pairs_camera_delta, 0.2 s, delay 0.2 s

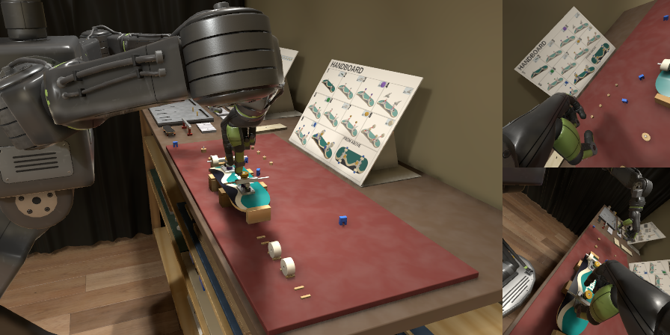R -35 -7 869, 0 93 36, -34 -34 88, 23, tips 15 21 125, 15 73 125, 6 43 74, -10 40 66, -21 39 60. L -73 -158 1226, 1 93 36, -100 1 1, 13, tips 18 -27 106, 18 -67 108, 6 -44 74, -10 -40 66, -21 -39 59. Base. Camera 425, -1 -93 -36

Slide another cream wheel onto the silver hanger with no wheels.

R: position x=+39 y=+45 z=-88 rotation rx=+0.0 ry=+0.4 rz=+0.2 grip=-1 thumb thumb_x=+0 thumb_y=+0 thumb_z=+0 index index_x=+0 index_y=+0 index_z=+0 middle middle_x=+0 middle_y=+0 middle_z=+0 ring ring_x=+0 ring_y=+0 ring_z=+0 little little_x=+0 little_y=+0 little_z=+0 | L: position x=+0 y=+0 z=+0 rotation rx=+0.1 ry=+0.0 rz=+0.1 grip=+1 thumb thumb_x=+0 thumb_y=+0 thumb_z=+0 index index_x=+0 index_y=+0 index_z=+0 middle middle_x=+0 middle_y=+0 middle_z=+0 ring ring_x=+0 ring_y=+0 ring_z=+0 little little_x=+0 little_y=+0 little_z=+0 | base forward=+0 left=+0 turn_left=+0.0
